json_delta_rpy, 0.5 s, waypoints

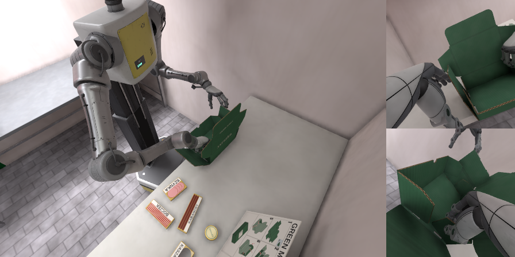R 480 -142 856, 28 -10 -95, 35 94 0, 0, tips 17 43 132, 27 58 135, 6 54 134, -11 52 130. L 460 166 924, 35 -37 -86, -86 25 -45, 95, tips 10 4 133, 24 -106 135, 6 -107 135, -11 -107 131. Base. Camera 655 -649 1723, -27 58 -77, 93 37 -5

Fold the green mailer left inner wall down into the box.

{"right": {"position": {"x": -4.5, "y": 3.6, "z": -7.1}, "rotation": {"roll": 0.1, "pitch": 0.5, "yaw": 0.2}, "thumb": {"thumb_x": 2.9, "thumb_y": 28.0, "thumb_z": -13.2}, "index": {"index_x": -6.4, "index_y": -17.5, "index_z": -8.3}, "middle": {"middle_x": -0.4, "middle_y": -6.9, "middle_z": -3.5}, "ring": {"ring_x": 0.0, "ring_y": -1.3, "ring_z": 0.2}}, "left": {"position": {"x": 0.6, "y": 1.4, "z": -1.2}, "rotation": {"roll": 0.2, "pitch": -0.1, "yaw": 0.1}, "grip": 0.92, "thumb": {"thumb_x": 0.4, "thumb_y": 0.1, "thumb_z": 0.0}, "index": {"index_x": 0.2, "index_y": -1.2, "index_z": -0.6}, "middle": {"middle_x": 0.2, "middle_y": -0.5, "middle_z": 0.0}, "ring": {"ring_x": 0.0, "ring_y": 0.2, "ring_z": 0.0}}, "base": {"forward": 0.0, "left": 0.1, "turn_left": 0.0}}
